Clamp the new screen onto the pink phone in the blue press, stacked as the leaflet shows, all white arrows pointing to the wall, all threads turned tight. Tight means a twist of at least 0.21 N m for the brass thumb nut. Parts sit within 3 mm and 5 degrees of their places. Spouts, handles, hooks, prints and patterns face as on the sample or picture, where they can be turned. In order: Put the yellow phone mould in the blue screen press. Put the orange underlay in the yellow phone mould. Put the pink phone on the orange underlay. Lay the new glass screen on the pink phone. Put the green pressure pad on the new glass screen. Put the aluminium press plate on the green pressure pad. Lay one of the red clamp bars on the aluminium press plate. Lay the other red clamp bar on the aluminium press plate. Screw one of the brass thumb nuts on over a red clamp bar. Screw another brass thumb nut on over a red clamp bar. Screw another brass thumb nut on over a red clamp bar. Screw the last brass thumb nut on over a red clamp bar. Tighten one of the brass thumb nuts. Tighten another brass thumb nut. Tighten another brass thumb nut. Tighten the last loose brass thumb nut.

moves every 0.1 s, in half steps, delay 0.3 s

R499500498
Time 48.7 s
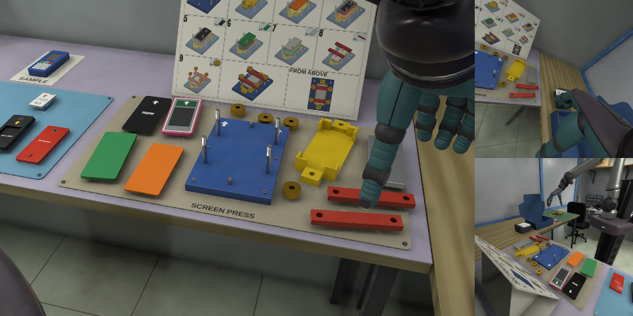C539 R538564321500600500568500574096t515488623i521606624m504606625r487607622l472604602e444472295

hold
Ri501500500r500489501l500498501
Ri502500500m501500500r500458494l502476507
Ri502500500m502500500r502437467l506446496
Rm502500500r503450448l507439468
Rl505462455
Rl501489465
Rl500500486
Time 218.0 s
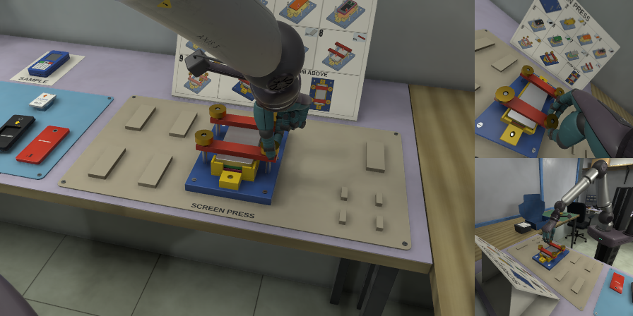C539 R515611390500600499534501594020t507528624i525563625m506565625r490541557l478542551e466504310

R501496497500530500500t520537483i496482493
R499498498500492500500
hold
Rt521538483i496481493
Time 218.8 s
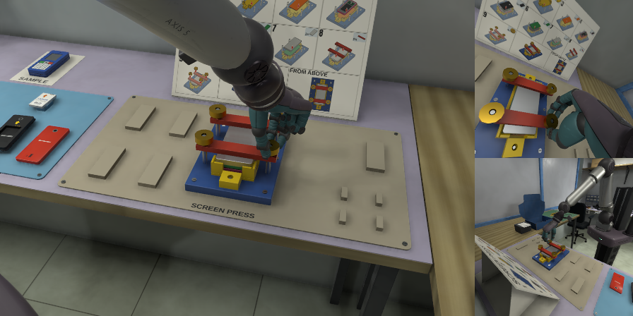C539 R515611390500600500557500582021t510528624i524564626m506565625r490543556l478542551e457502315

Rt500498500i500502500m500502500
Rt501497500i500504500m500504500
Rt503491500i500509500m500509500r500499502l500499501
Rt506490500i499510500m500510500r500498504l500499504
Rt505494500i499506500m500505500r500499503l500499503
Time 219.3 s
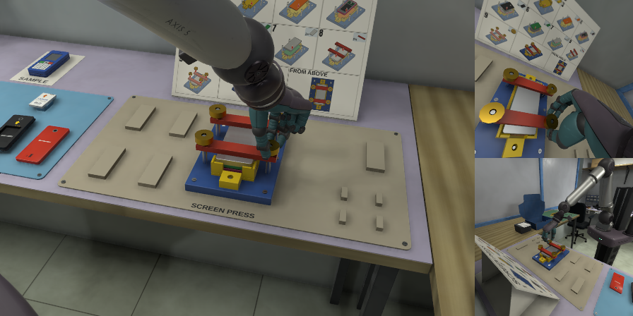C539 R515611390500600500556500583024t508526624i524565626m506566626r490543556l478542551e457502315

Rt503499500r500499506l501499505
Rt501502500r500499505l500500503
R501496496t501502500m500499500r500499505l500500503
R502496495500488500500r500500502l500500502e509500495
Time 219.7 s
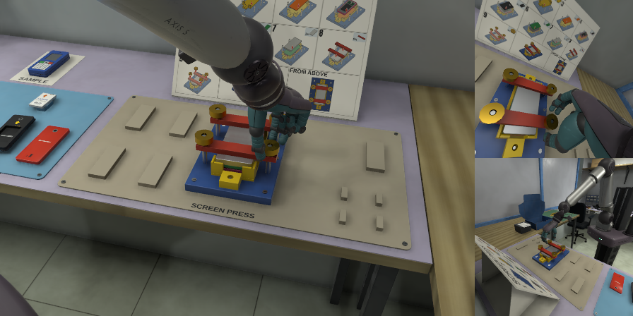C539 R515611390500600500557500582043t513517624i524575626m506576625r490541559l478541554e457502315

R501496496500462500500r500500502e536504481
R501498497500438500500
R501498497502426499500l501500501
R502496499502444499500
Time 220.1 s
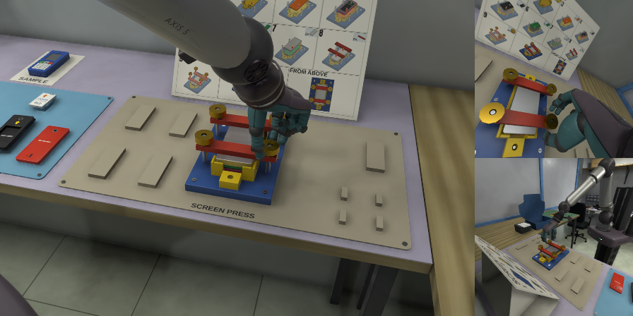C539 R515611389500600500556501583041t515519624i523575626m506575625r490540565l478540558e457502315

Rl500499501
Rl500499501
hold
hold
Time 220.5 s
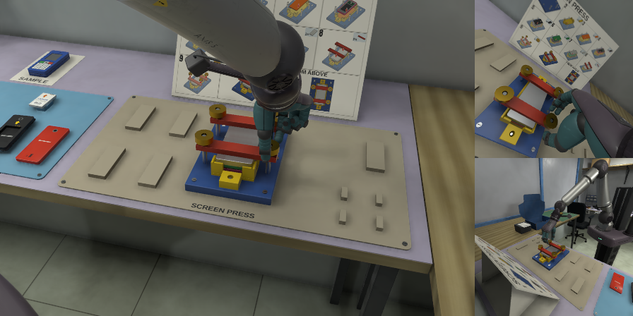C539 R516611389500600499525501597041t515519624i523575626m506575625r490540566l479540559e466504310

Ri500498500m500499500
Rt500511500i500487500m500488500
R499500496
Rt500511500i500487499m500487499
Rt501500500i500496499m500499500
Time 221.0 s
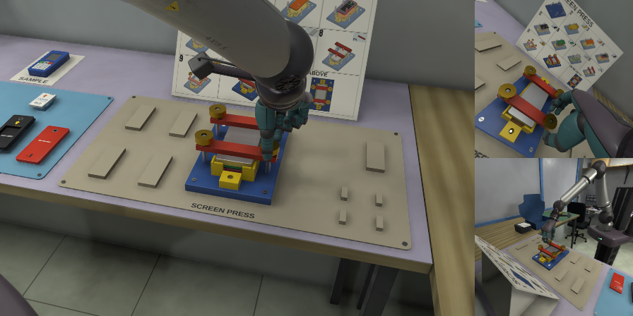C539 R516610390500600500520500598040t515519624i523574626m506574625r490540566l479539560e468504310

R499502496t502514496i498490497m500494497r500500498l500500498
Rt503528490i497484494m499488494r500500497l501500497
Rt504535485i497479492m499483492
R499500496r500500497l501501497
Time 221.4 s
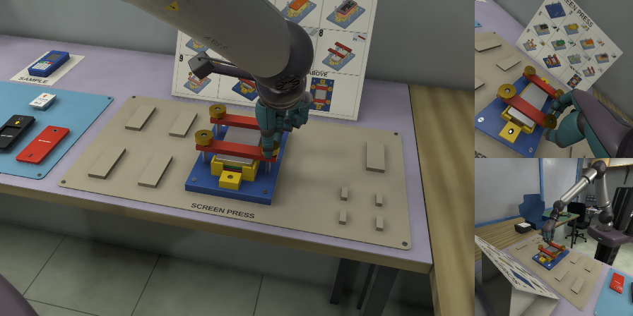C539 R516610390500600500520500598025t515525625i524566626m506565626r490540566l479539560e468504310

Rt504535485i497477491m500483492r500500497
Rr500500497l500500498
R499500498500518500500r500500497l500500498
R499500496500544500500
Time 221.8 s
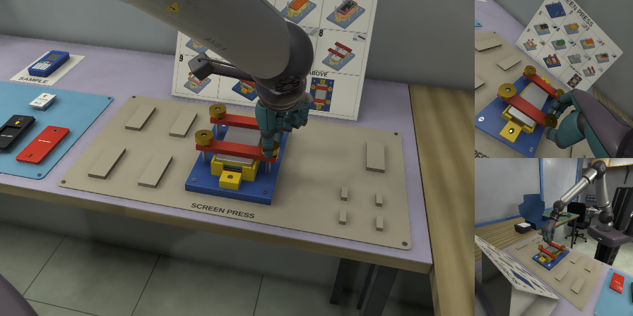C539 R516610389500600500520500598022t515528624i525565626m506564625r490540562l479540556e468504310

R499500496500568500500i494479492r500501497l500501498
R499500496500576500500
R499500498500576500500t509534486i494479492m498482492l500501498e412494557
R501500497500574500500t513534486m498481492r499501499
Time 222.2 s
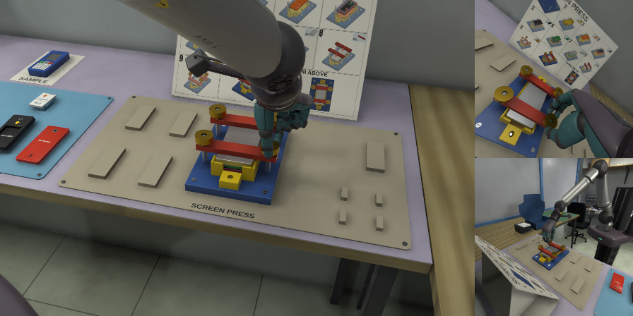C539 R516611389500600500533500594021t513528624i527564626m507565625r490540559l479540554e466503310

R502500495500572500500e408510569
R504498494500572500500t519534486m499480491r499501499l500501499e405516572
R501498497500494500500t522534486i496482493m499479491r500501499e509500495
hold
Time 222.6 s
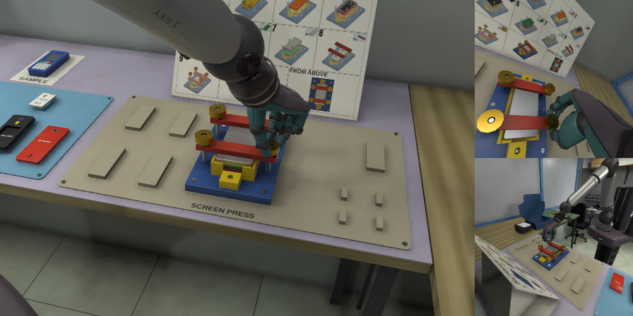C539 R515611390499600500568501574019t504530623i525561625m506566625r490541557l478541551e452502319

R501498496t524535485r500501499
hold
Rt521536484i496480492
Rt516530489i496484494m498484493
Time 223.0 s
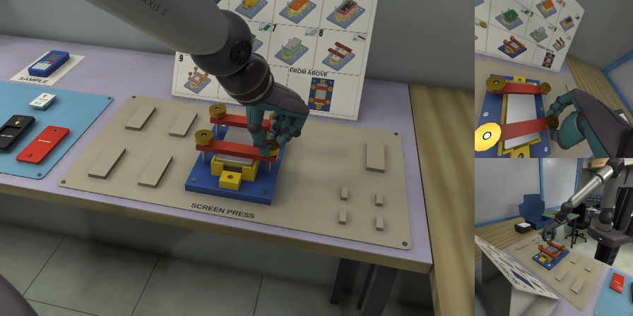C539 R515611390499600500573501568020t506529623i525562625m508566625r490542556l478542551e446503323

Rt507512497i498494498m499494498
Rt500499500i499501500m500501500
Rt500497500i500503500m501503500
Rt501495500i500505500m501504500
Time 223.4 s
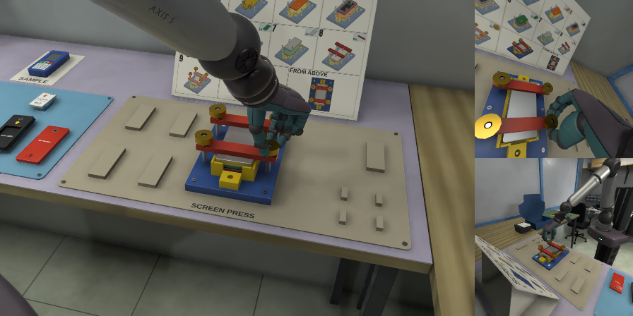C539 R515611390499600500569501573021t508528624i525562626m507565625r490543556l478542551e450502320

Rt505490500i500512499m500510499r500499502l500499501
Rt507492501i499510500m499511500r500498506l501498505
Rt506496501i499506500m498504500r500499504l500498504
Ri499501500m499498500r500499507l501499506
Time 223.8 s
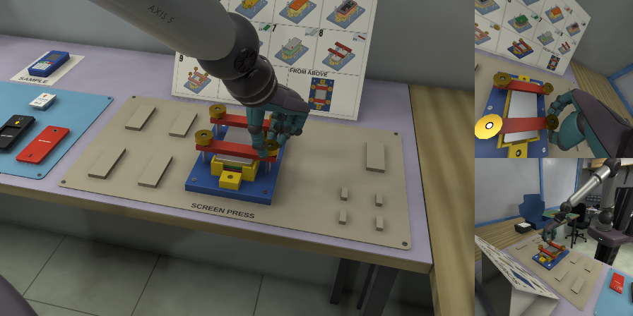C539 R515611390499600500569501572029t507524623i525567626m508570625r490543556l478542551e450502320

R501496497t502501500
Rt501501500r500499505l501499504
Rt501501500r500500502l500500502
R499494498500496500500t501499500i500501500m500501500l500500501
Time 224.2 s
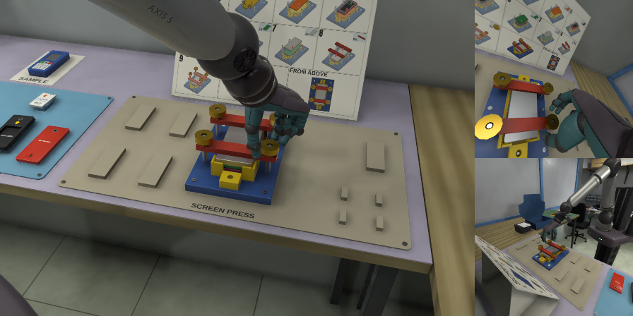C539 R515611390499600500569501572042t514518624i524575625m506575625r490541563l478540557e450502321

R499484498500476500500e521496475
R500470500500450500500t500499500e543494455
R503466509500426500500e570500447
R507468521502408499500e586510456
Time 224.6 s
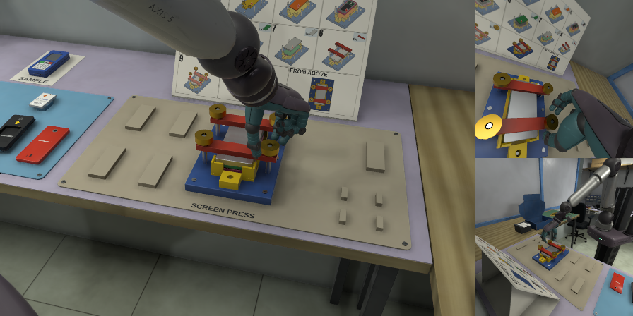C539 R515610390499600500569501573042t515518624i524575625m507575625r490540566l479539559e450502320

R509476531503396501500
R509484537504384501500
R508490540503376501500
R509496542503372501500
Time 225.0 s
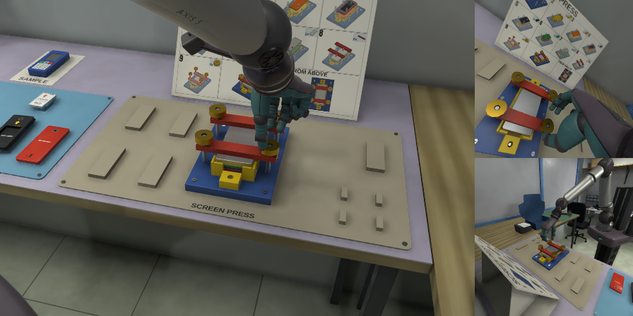C539 R515606392499600498535502594043t515518624i524576625m507576625r490540566l479539559e458502314

R510498541503370501500
R512500538503370501500
R512502538503370501500
R510504541500370500500
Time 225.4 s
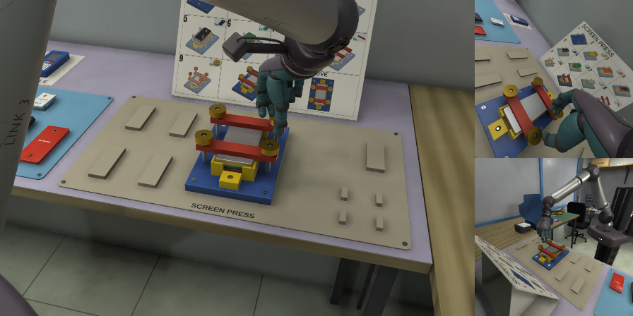C539 R517604399500600499468501595043t515518624i524576625m507576625r490540566l479539559e476509314

R510510541500376500500
R509518537500388500500
R506528528500414500500
R501532515500448500500
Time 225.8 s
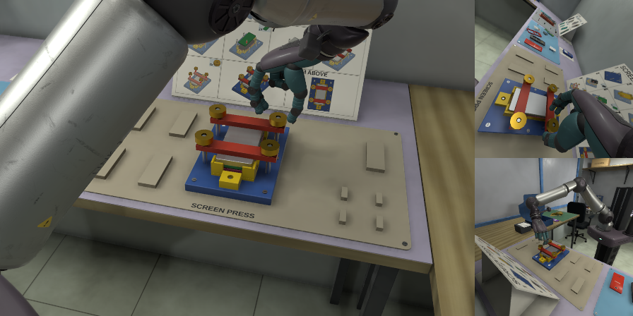C539 R519604406500600500413500549043t515518624i524576625m507576625r490540566l479539559e492526326

R499528504
hold
hold
hold
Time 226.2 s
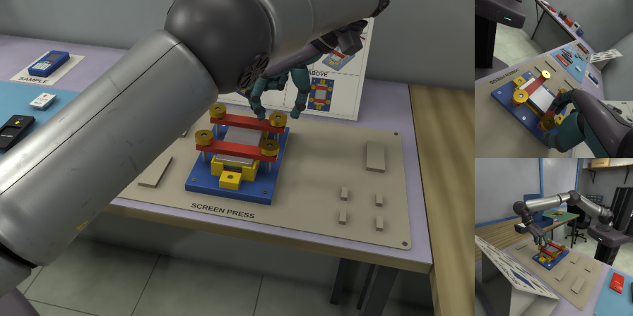C539 R520609411500600500400500505043t515518624i524576625m507576625r490540566l479539559e497546342

hold
R501500497t500505500i500495500m500495500
Rt500512500i500488500m500488500
Rt500512500i500488500m500488500
R501498496500504500500t500511500i500487500m500488500
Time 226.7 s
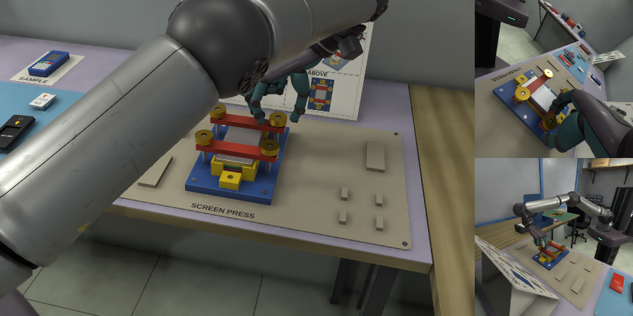C539 R520610411500600500400500503043t515518624i524576625m507575625r490540566l479539559e497548343

R499498496500530500500t501505499i499497499m500499499
R501500496500562500500t502519494i498492497m499494496r500500498l500500498e498440454
R501500496500588500500t504532487i497486494m499488493r500500497
R499498496500598500500t506535485i497484494m499485493r500500497l501500497
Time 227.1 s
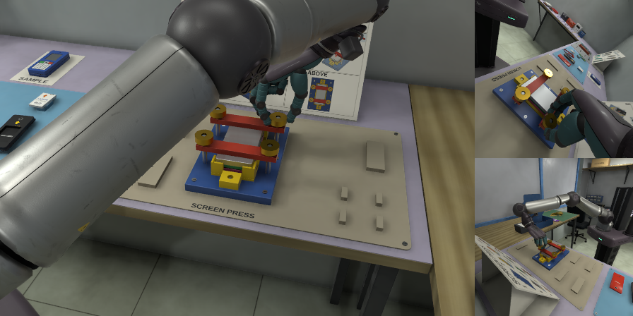C539 R520610411500600500400500504024t515526625i525565627m507564626r490540566l479539559e497548343

R499498498500602500500t509535485i497481493m499482492r500500497
R497496499502602499500r500500497l501501498
R499496498502602499500r500500497l501501498
R499496498502602499500t511535485r500500497l500500498
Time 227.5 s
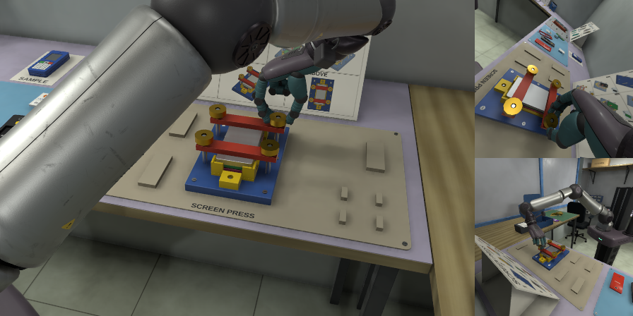C539 R521611410500600499412501548021t510529624i524565625m507565625r490540563l479539557e496537334

R499498498502602499500l500500498
R499498498502602499500t512535485r500501497l500500498
R497498499502602499500
R497498499500602500500i496481493l500501498
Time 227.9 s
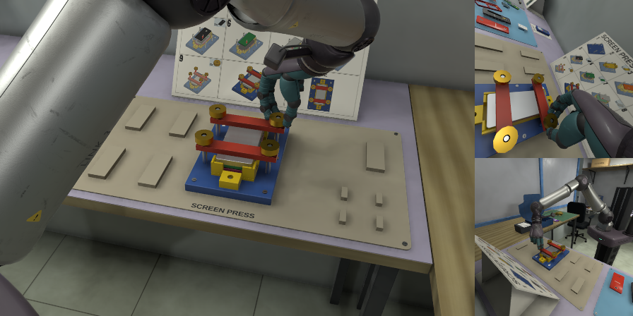C539 R520611410500600499452500588021t511528624i525564625m506565625r490540559l479540554e489523325

R497498499500602500500
R497498499499600498500t512536484r499501499
R497498499499596498500
R497498499499592498500
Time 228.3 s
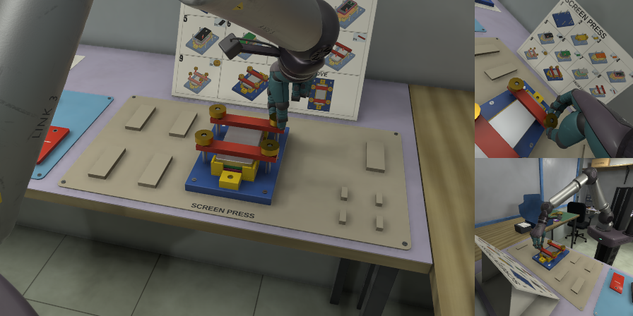C539 R520611410499600500507500600021t511528624i524564625m506565625r490541557l479541552e478514323

R498496501501578497500t513535484r500501499l500501500e375508579
R500496500501560497500
R500496500499544498500t515536484
R500496500499534498500
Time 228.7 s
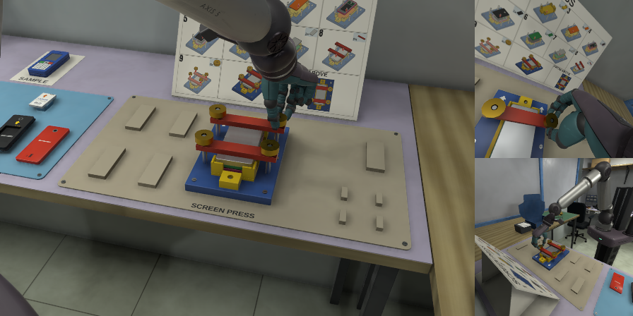C539 R520611410499600500557501582021t511529624i524564625m506565625r490542556l478541551e460509331

R500496500497532499500
R500496500499532498500
R500496500500532500500
R500496500500532500500t516536484
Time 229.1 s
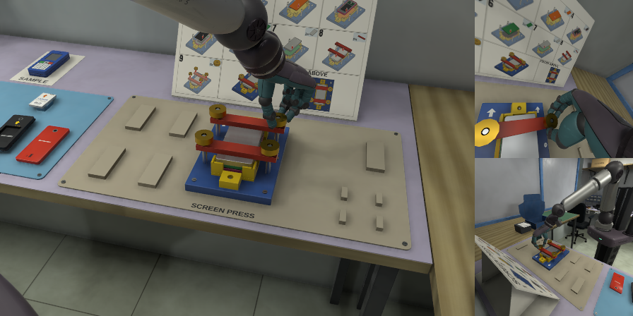C539 R520611410500600500576500565021t511528624i524564625m507565625r490543556l478542551e446511340

R500496500500534500500
R500496500499536498500t517537483
R500496500499536498500
R499498498500494500500
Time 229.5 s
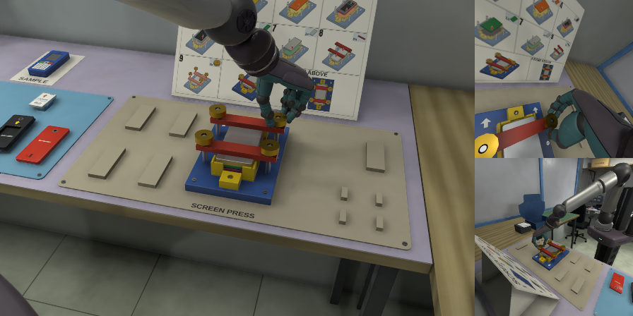C539 R520611410499600500586500551021t511528624i524564625m507565625r490543556l478542551e438515345

hold
R501498497t519537483i496480493
hold
hold
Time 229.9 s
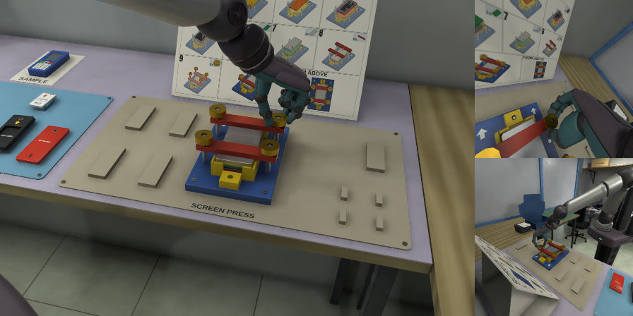C539 R520611410500600500590500543021t511528624i524564625m507565625r490543556l478542551e432519350

Rt512527490i498485495m499488495
Rt504508498i500496499m500496499
Rt500499500i500501500m500501500
Rt500497500i499504500m500503500
Rt501495500i499506500m500505500r500500501
Rt503491500i500510500m500511500r500497503l500500503
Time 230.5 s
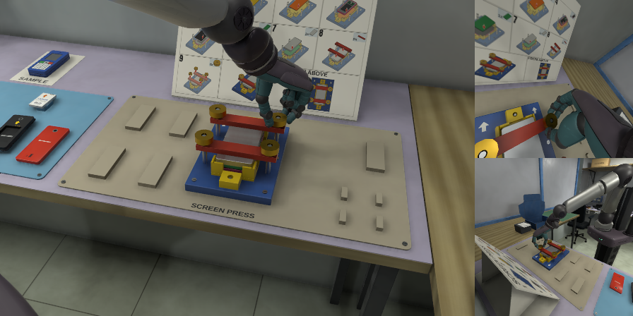C539 R520611410500600500588500548022t513527624i524565626m506564625r490543556l478542551e436516347

Rt503493500i500507500m500507500r500498506l501498505
Rt502497500i500503500r500499504l501498506
Rt501501500r500500503
R499496496r500500502
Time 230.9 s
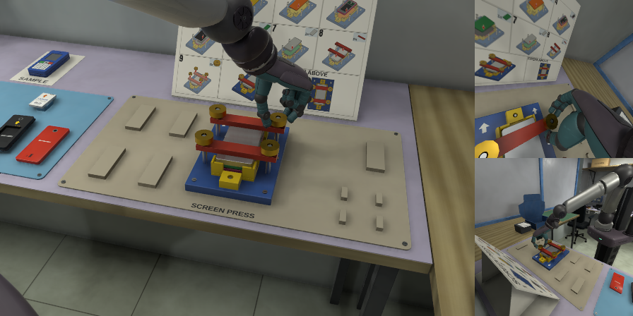C539 R520611410500600500588500548035t513521624i523571626m506571625r490542557l478542552e436517348

R499494496500494500500r500500502l500500502
R499496496500468500500r500500502
R501498496501440502500r500500502
R503498497501418502500r500500502l500499501e630456413
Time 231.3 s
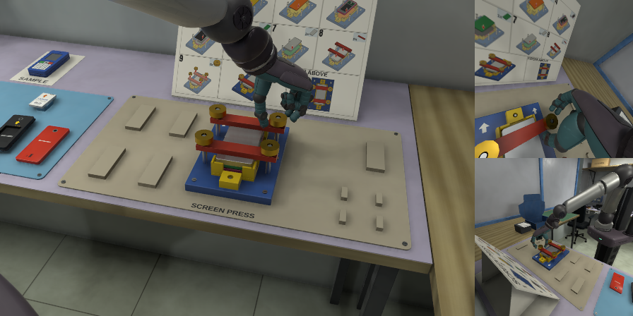C539 R520611410500600500588500547041t515519624i523575626m506575625r490540562l479540558e435517348

R501494497502414499500r500500502
R500490500504436499500
R500490500504464499500l501500500
hold
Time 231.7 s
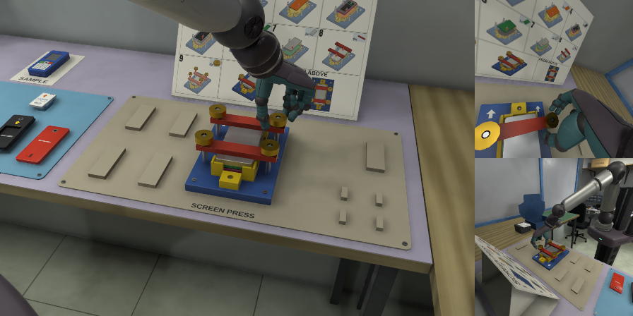C539 R520611410498600499573502568041t515519624i523575626m506575625r490540565l478540559e447511340

hold
hold
hold
R499500498
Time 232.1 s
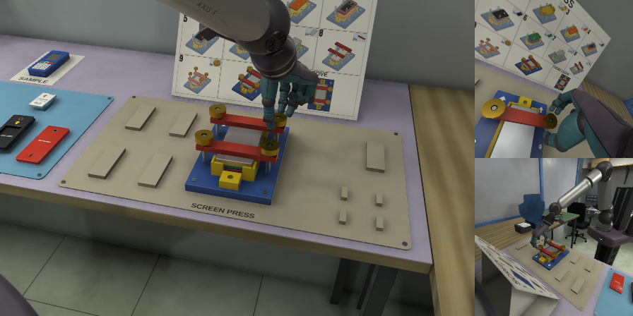C539 R520610410499600500552500586041t515519624i523575626m506575625r490540566l479539560e459509331

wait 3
Rt500506500i500493500m500494500
R501498496t500512500i500487500m500488500
Rt500511500i500487499m500488500
R501498497t500511500i500493499m500489500
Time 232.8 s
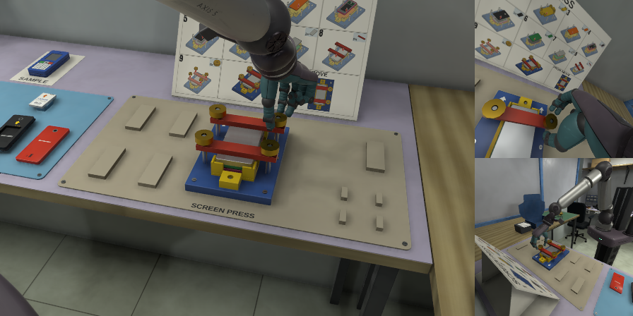C539 R520610410499600500552500586040t515519624i523574626m506574625r490540566l479539560e459509331

Rt500506498i499495498m500497498
Rt502520493i498489496m499491495r500500497l500500498
Rt504533486i497483494m499485492
Rt504535485i497481493m499484492r500500497l501500497
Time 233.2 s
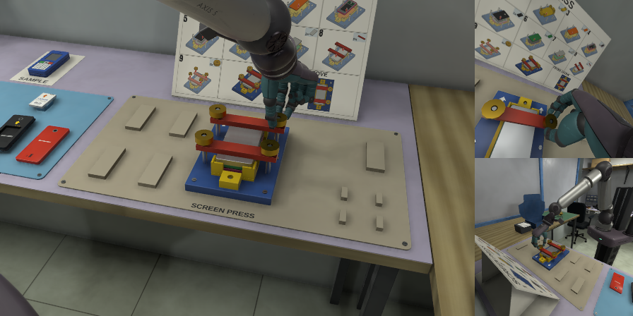C539 R520610411499600500552500586024t515526625i524565626m507566627r490540566l479539560e459509331

Rt504535485i497480493m499482492r500500497
Rr500500497l501500497
R501498497500504500500r500500497
R501500496500528500500r500500497l500500498
R501500496500556500500r500501497l500500498
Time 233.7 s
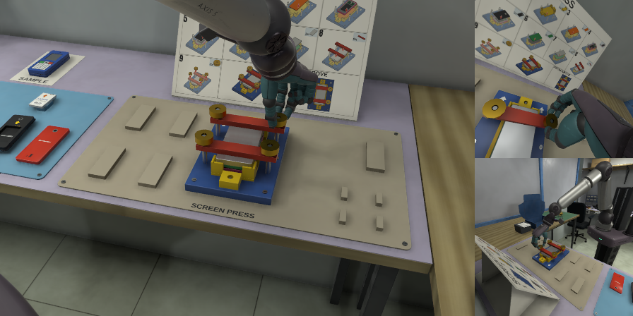C539 R520611410499600500551500586022t515528624i524564625m506566625r490540562l479539557e459509331

R501500496500580500500
R502500495500590500500r500501498l500501498
R502498495499580498500
R504496494499564498500t513534486m499480492r499501499
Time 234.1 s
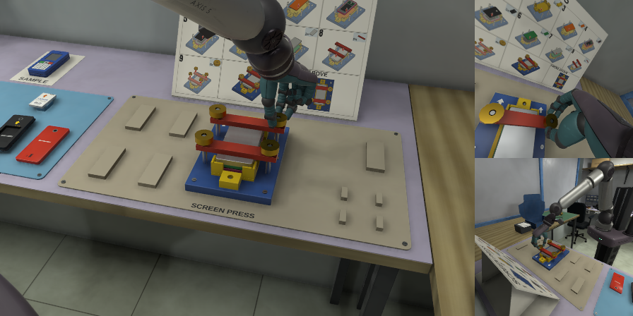C539 R520611410499600500561501579022t513528624i524564625m506566625r490540559l479539554e454510334

R501498496500498500500t517534486i496484494m499480491l500501499
Rt520534486r500501499
R502498493t522534485m499479491r500501499l500501499
hold
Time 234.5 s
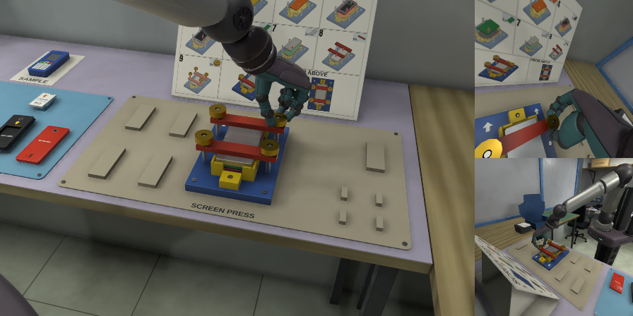C539 R520611411499600501589500546019t504530623i525561625m506567625r490541557l479540552e435517348

hold
Rt517532487m498482492r500501500
Rt509515496i498493498m499491497
R502498495t500499500i500501500m501500500r500499500
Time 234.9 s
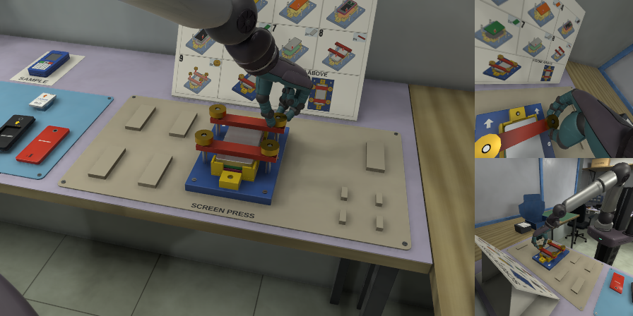C539 R520611411499600501584501555020t507529623i525562625m507567625r490542556l478541551e439514345

Rt500497500i500503500m501502500r500499500
Rt501496500i500505500m500504500
Rt505490501i499512500m500510500r500499502l500499501
Rt507492501i499513500m500508500r500499506l501498505
Rt506495501i499507500m500502500r500499505l500499504
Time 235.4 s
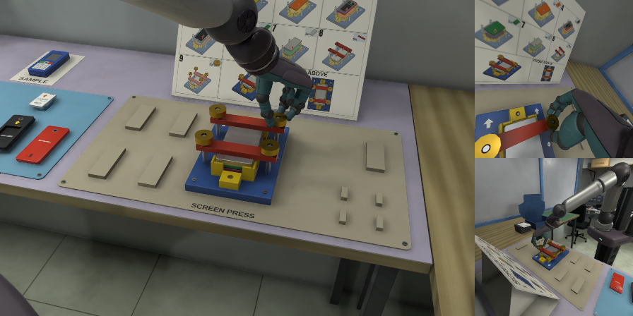C539 R520611411499600501584501554024t505526623i526563625m507569626r490542556l478542551e439514345

Rt504500500i499501500m499498500l500499503
R499498498r500500502l500500502
Rt502501500r500500502
R499496498r500500502l501500502
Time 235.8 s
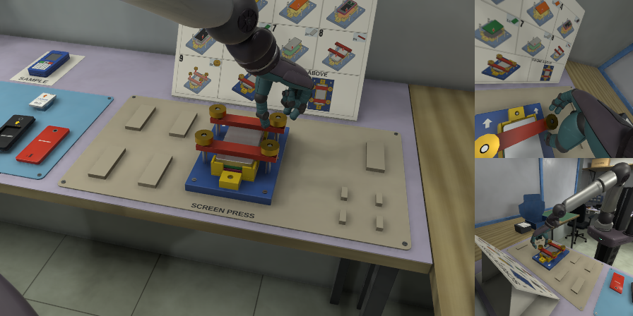C539 R520611411499600501584501554043t512518624i525576626m507577626r490541561l478540555e439515345

Rt501499500i500501500m500501500r500500502
R499486496500484500500r500500502l500500502
R496472495500462500500r500500502l500500502
R488466490501434502500m500501500
R474468482503414501500
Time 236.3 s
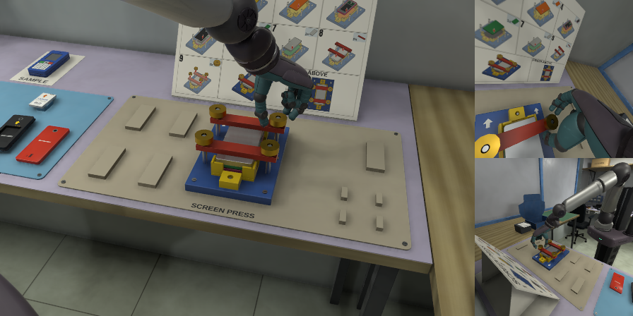C539 R520610411498600501584501554041t515519624i524575626m506575626r490541564l479539557e439515345

R462474477502398499500
R455480476504388499500e605482403
R451486477504380499500
R452492479504374501500
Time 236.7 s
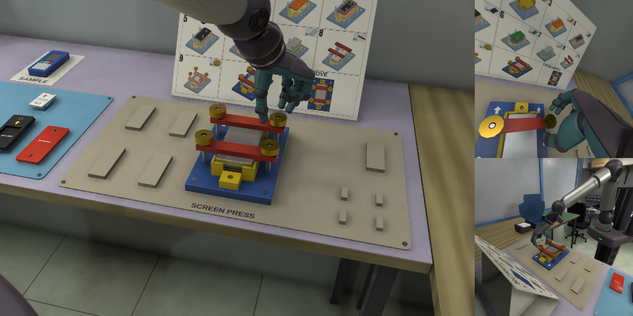C539 R518607410497600500565502576043t515518624i524576626m506576626r490541566l478539559e450508334

R452496479504370501500
R454498478503368501500
R453498476503368501500
R453498476501368502500
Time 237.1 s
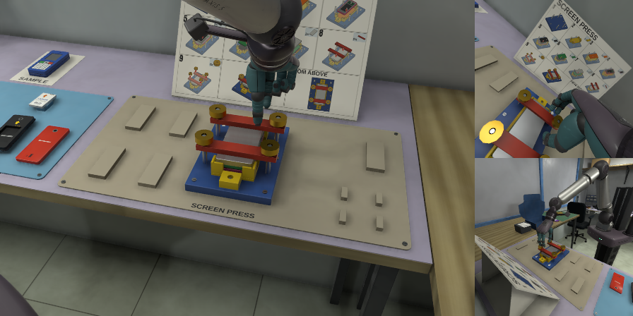C539 R511605406499600499507501600043t515518624i524576626m506576626r490541566l478539559e465507320

R453500475501370502500e552548539
R452500473501370502500
R449502471500370500500
R447502470500368500500
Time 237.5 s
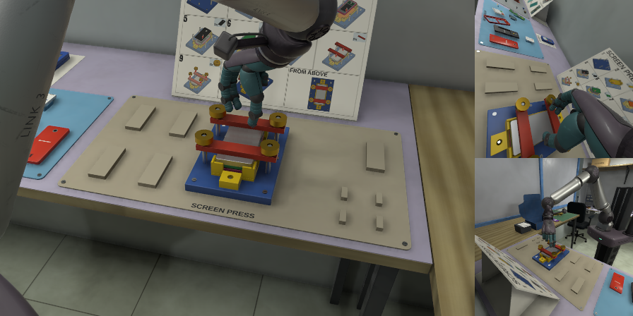C539 R503604403500600500438500579043t515518624i524576626m506576626r490541566l478539559e477512320

R445506471498374501500
R451518475498388501500
R461528480498410501500
R476534485498444501500
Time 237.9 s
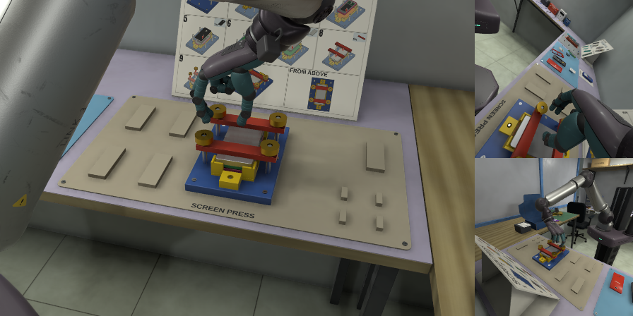C539 R496604399501600501402501518043t515518624i524576626m506576626r490541566l478539559e483519327

R488530491498472501500
R496520495
hold
hold
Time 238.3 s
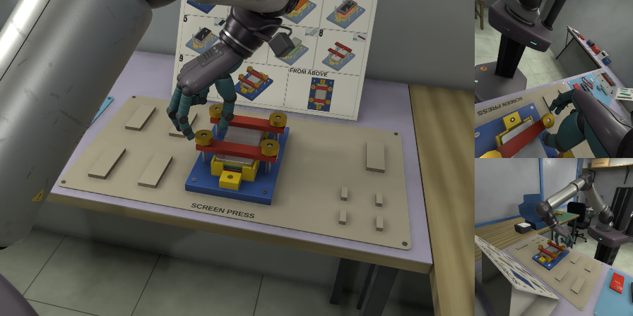C539 R489608396500600501407501464043t515518624i524576626m506576626r490541566l478539559e483523333

hold
R499500498t500502500i500497500m500497500
Rt500512500i500488500m500487500
Ri500488500
